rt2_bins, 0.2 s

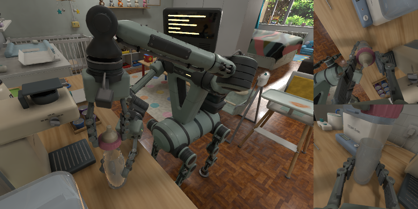R 664 283 69, 72 62 -31, 65 -76 0, 54. L 662 287 198, 11 -2 -99, 98 -18 11, 54. Camera 736 575 461, -51 -68 -53, -80 60 1

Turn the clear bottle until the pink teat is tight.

0 127 132 128 128 128 128 149 128 128 128 128 128 128 147
